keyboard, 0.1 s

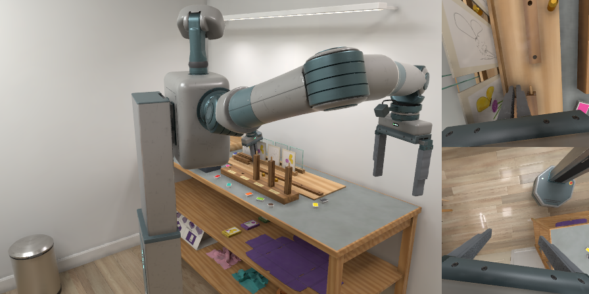R 448 375 888, 0 100 0, -31 1 95, 128. L 196 741 2117, 17 98 12, -78 21 -59, 7. Base. Camera 774, -1 30 96, 100 2 0

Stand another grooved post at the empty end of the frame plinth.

L> a3 r21 s3 x7
